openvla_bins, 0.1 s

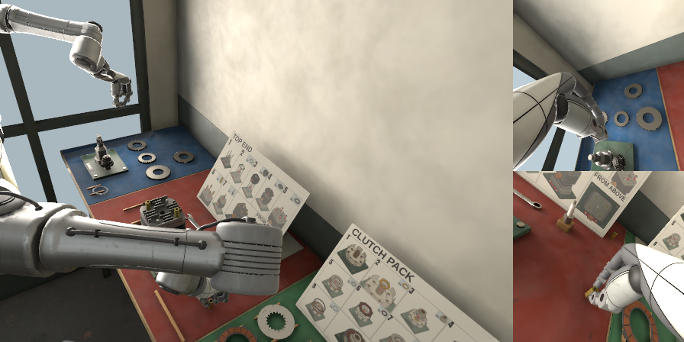R -126 363 981, -12 81 57, 81 -26 53, 0, tips 17 39 134, 18 64 135, 7 48 75, -11 44 67. L -480 -236 1260, -11 81 58, -40 49 -77, 0, tips 19 -44 122, 19 -58 123, 7 -47 74, -11 -45 65. Base. Camera 1757, 11 -81 -58

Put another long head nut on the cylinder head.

128 124 125 128 128 128 0 128 128 128 128 128 128 128 128 127 128 128 127 128 128 128 128 128 128 0 128 128 128 128 128 128 128 128 128 128 128 128 128 128 128
